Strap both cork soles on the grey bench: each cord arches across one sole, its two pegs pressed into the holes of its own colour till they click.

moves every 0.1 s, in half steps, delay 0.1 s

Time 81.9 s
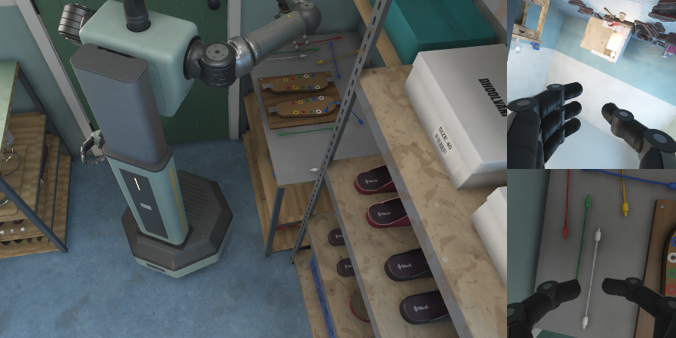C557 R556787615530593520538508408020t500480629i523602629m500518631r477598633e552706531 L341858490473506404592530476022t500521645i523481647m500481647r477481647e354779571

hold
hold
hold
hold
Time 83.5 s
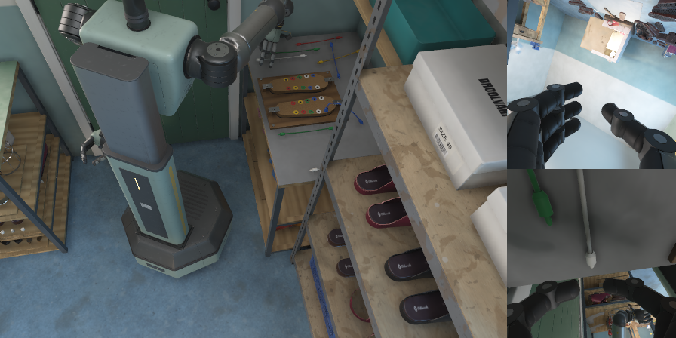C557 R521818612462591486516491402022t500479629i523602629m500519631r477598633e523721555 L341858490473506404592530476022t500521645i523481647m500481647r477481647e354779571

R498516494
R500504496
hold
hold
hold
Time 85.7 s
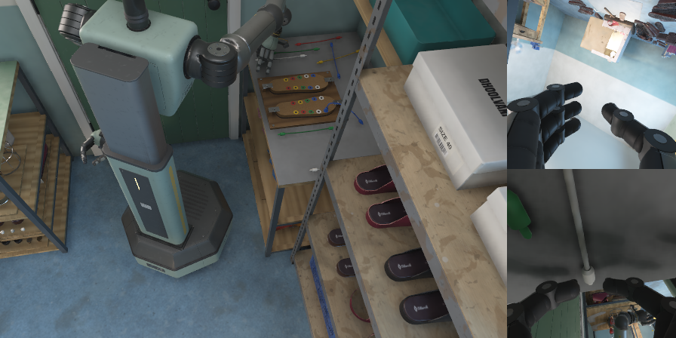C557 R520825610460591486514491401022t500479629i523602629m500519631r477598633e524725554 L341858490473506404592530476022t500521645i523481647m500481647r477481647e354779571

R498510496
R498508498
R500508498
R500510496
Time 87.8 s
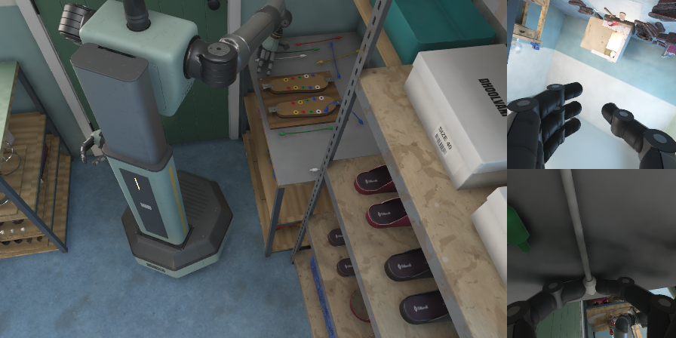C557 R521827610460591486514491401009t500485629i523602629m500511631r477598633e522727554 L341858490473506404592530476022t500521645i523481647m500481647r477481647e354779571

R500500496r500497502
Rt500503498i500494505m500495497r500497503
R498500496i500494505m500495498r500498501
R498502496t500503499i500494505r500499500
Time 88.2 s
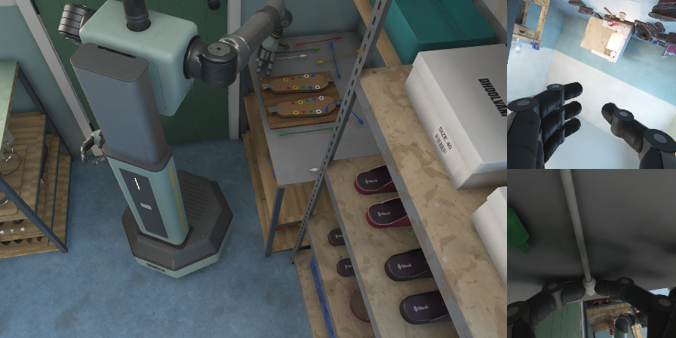C557 R521827610460591486514491401008t500485628i523598633m500510630r477593638e522727554 L341858490473506404592530476022t500521645i523481647m500481647r477481647e354779571

R498504498r500499501
Ri500494505r500495503
hold
Ri500493505r500497502
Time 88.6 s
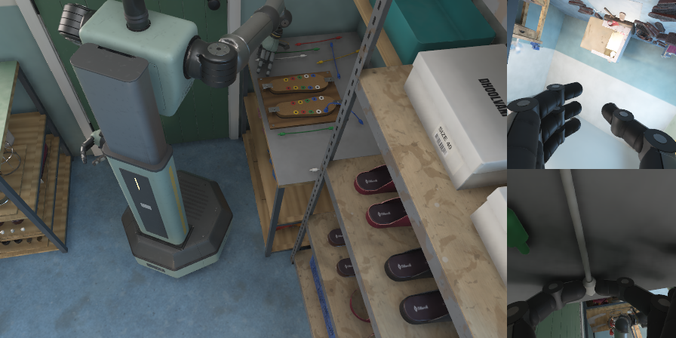C557 R521827610461591486514491401007t500485628i523598634m500510630r477590639e521728555 L341858490473506404592530476022t500521645i523481647m500481647r477481647e354779571

Rr500497501
Rt500505498i500495504m500491496
Rt500512493i500497502m500480487r500500499
R498500498t500520486i500497502m500470474r500499500
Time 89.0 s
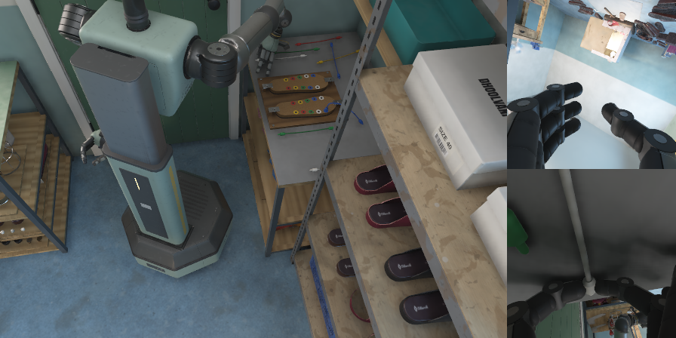C557 R521827610461591485514490402007t500485628i523596635m500510630r477585641e521728555 L341858490473506404592530476022t500521645i523481647m500481647r477481647e354779571

R500482498502502498500t500524482i500495504m500466467r500497502
R500456498502504492500t500525481i500494504m500465466r500495503
R500426494505506480500t500524482i500497502m500466468r500495503
R504400492505510468500t500521484i500496502m500468472r500493503
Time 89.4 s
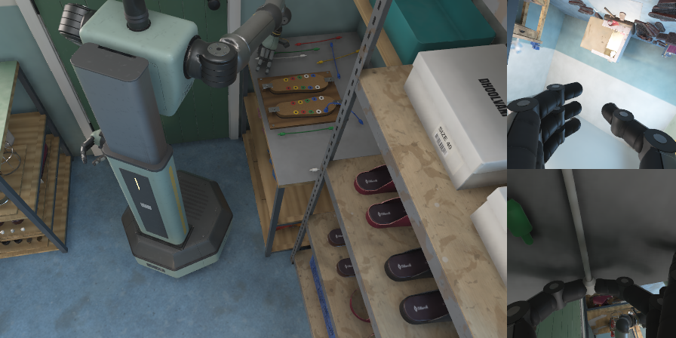C557 R521821610465593486512490401006t500486629i523590639m500510631r477583643e530719551 L341858490473506404592530476022t500521645i523481647m500481647r477481647e354779571

R508392490508514460500t500517487i500493504m500472477r500493503e560404461
R508394490510518452500t500514490m500476482r500493503e531396471
R513406485510520446500t500516489i500493504m500474480e507402482
R517412485512522444500t500518486i500496502m500471475r500499500e484408495
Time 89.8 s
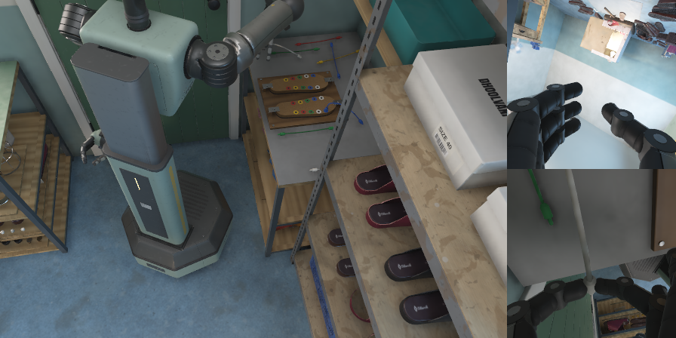C557 R524799609496600496498496400006t500486629i523584643m500510632r477575646e539698543 L341858490473506404592530476022t500521645i523481647m500481647r477481647e354779571

R525420481514522445500t500520484i500498501m500468471r500501499e472412499
R533430479516520447500t500522482m500466467r500503499e462420502
R535442479516518453500t500524480i500499500m500464463e458432504
R531456481516514463500e464452506
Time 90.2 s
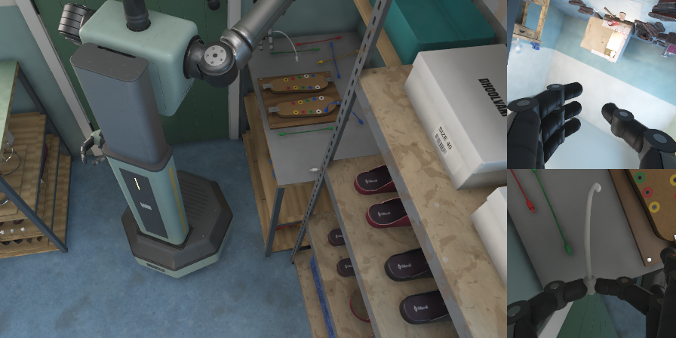C557 R531782606535593505484512402006t500486629i523581644m500510632r477576645e533680542 L341858490473506404592530476022t500521645i523481647m500481647r477481647e354779571

R527472485511510472500e476472505
R521484487507506482500t500522482i500497501m500466467r500499500
R512494491t500519485i500495502m500469473r500495502
R504496496t500516488i500493503m500473478r500493503
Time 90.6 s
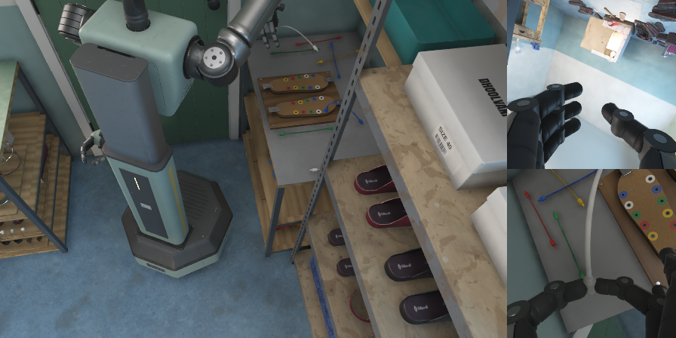C557 R536777603551585509481522404006t500486629i523579645m500510632r477577645e530676543 L341858490473506404592530476022t500521645i523481647m500481647r477481647e354779571

Rt500513491m500478483r500495502
Rt500512492i500498501m500479485r500499500
Ri500501499r500503499
Ri500503498r500505498
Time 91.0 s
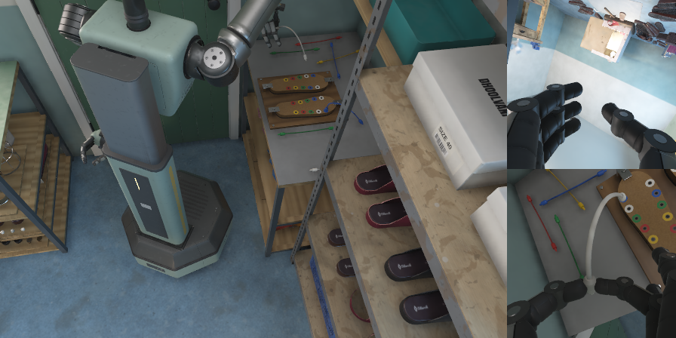C557 R537777603552585509480522404006t500486629i523573647m500510632r477572647e530676543 L341858490473506404592530476022t500521645i523481647m500481647r477481647e354779571

R500500498
R502502498
hold
hold
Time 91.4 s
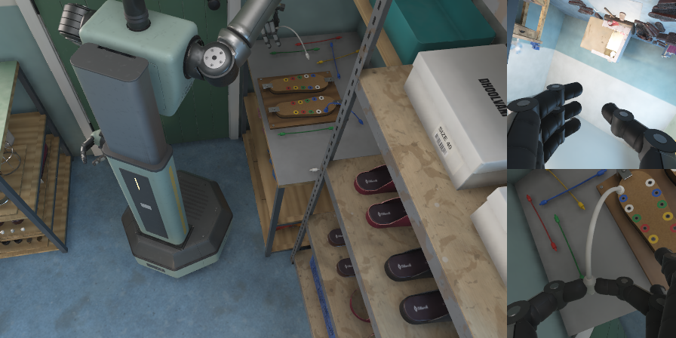C557 R537777603552585509480522404006t500486629i523576645m500510632r477576646e530676543 L341858490473506404592530476022t500521645i523481647m500481647r477481647e354779571

R500498498i500502500r500501499
hold
hold
B498500497
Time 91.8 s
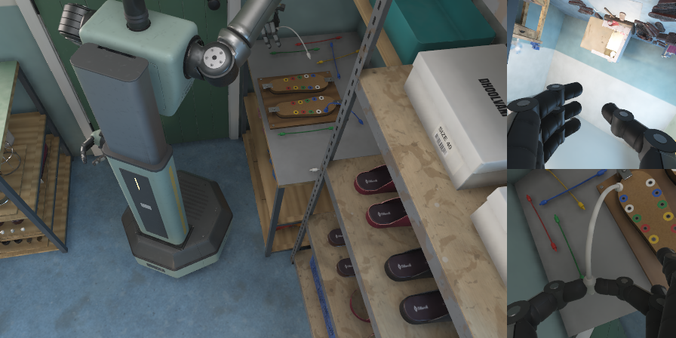C557 R537777603552585509480522404006t500486629i523578645m500510632r477577645e530676543 L341858490473506404592530476022t500521645i523481647m500481647r477481647e354779571

B493500486
B485501471
R500496494502500498500 B476501455
B470502444
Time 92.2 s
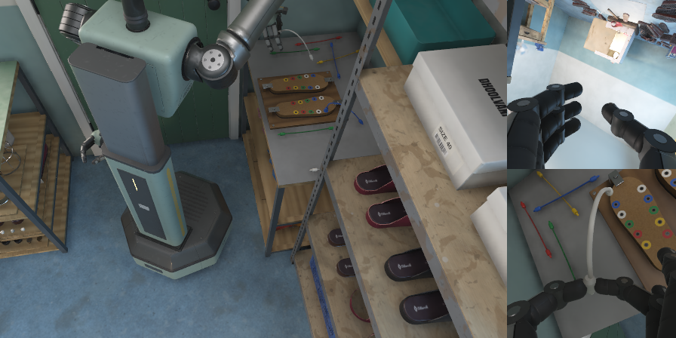C557 R541777596552585506476522405006t500486629i523578645m500510632r477577645e531676535 L340858492469506405591530472022t500521645i523481647m500481647r477481647e357779571

B466502435
R500498496 B464503431
B464503432
B468502438
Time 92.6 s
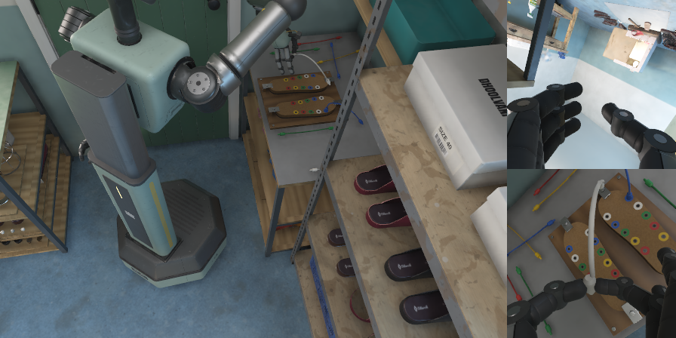C557 R555777553553585496457523413006t500486629i523578645m500510632r477577645e532676491 L336858493449506414583530453022t500521645i523481647m500481647r477481647e371779568

B474501448
B480501461
B488501476
hold
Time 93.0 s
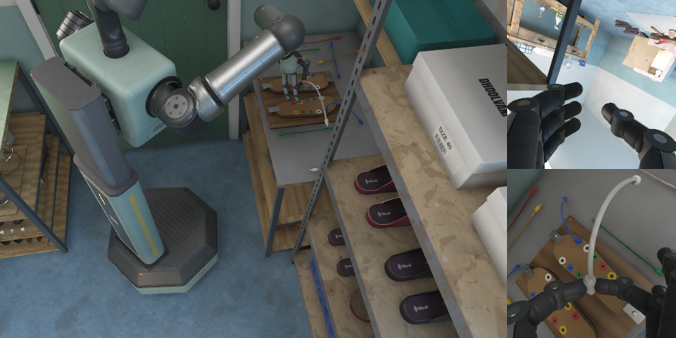C557 R559777523552585489445523420006t500486629i523578645m500510632r477577645e528676469 L334858495437506422576530442022t500521645i523481647m500481647r477481647e379779565

hold
hold
R498498496500502500500
hold
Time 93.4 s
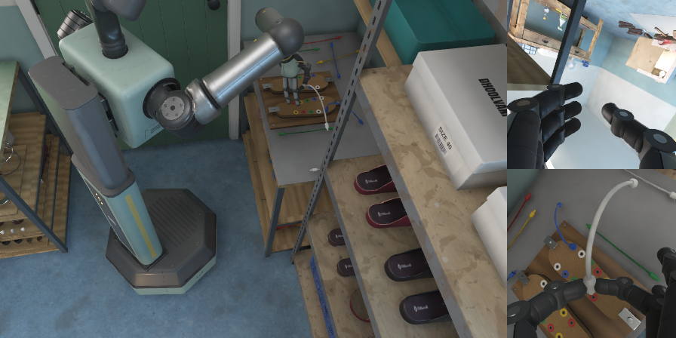C557 R559777523552585488444523420006t500486629i523578645m500510632r477577645e528676470 L334858496437506423575530441022t500521645i523481647m500481647r477481647e379779565

R496496496500500500500
R498498498
hold
hold
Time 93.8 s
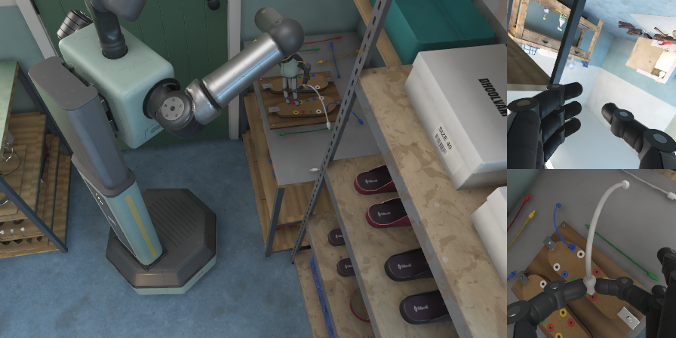C557 R559777522552585488444523420006t500486629i523578645m500510632r477577645e528676470 L334858496437506423575530441022t500521645i523481647m500481647r477481647e379779565

hold
hold
hold
R502500496508496490500
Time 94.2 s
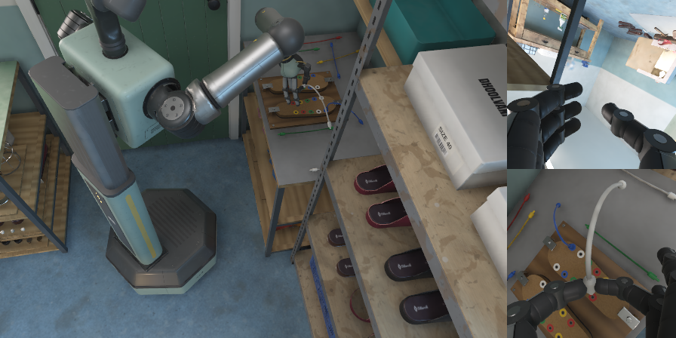C557 R559777522552585487444522420006t500486629i523578645m500510632r477577645e528676470 L334858496437506423575530441022t500521645i523481647m500481647r477481647e379779565

R508502492517490477500
R523506483522484465500
R539508476524478455500
R561514473526474451500t500513491m500477482r500501500
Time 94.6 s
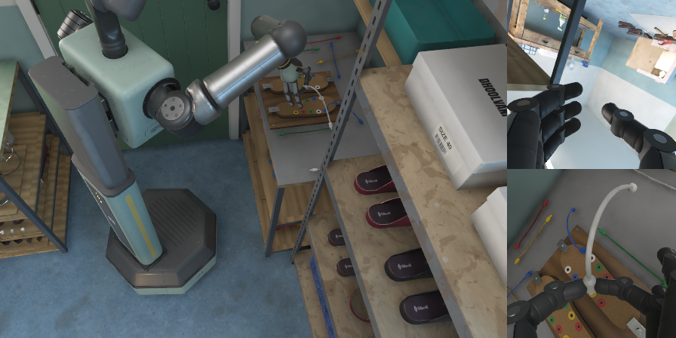C557 R563778520568574503457542420006t500486629i523578645m500510632r477577645e531677465 L334858496437506423575530441022t500521645i523481647m500481647r477481647e379779565

R575520473524474453500e542556458
R587528474514478457500t500516489m500474478e553580442
R587536478502480462500t500518487m500471474e547582440
R560552501479484473500t500520485m500468470e527580477
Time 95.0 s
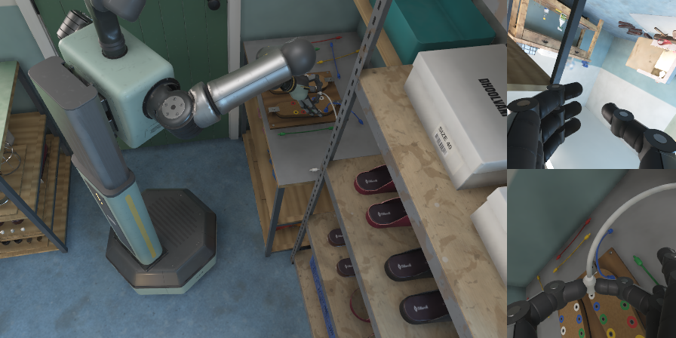C557 R580783516585547525489562422006t500486629i523578645m500510632r477578645e540690454 L334858496437506423575530441022t500521645i523481647m500481647r477481647e379779565

R525566529461490484500t500522483m500466466e507588524
R504578548454494490500t500524480m500464462e494604552
R496580548458496490500e484606557
R494576538464496488500e476600551
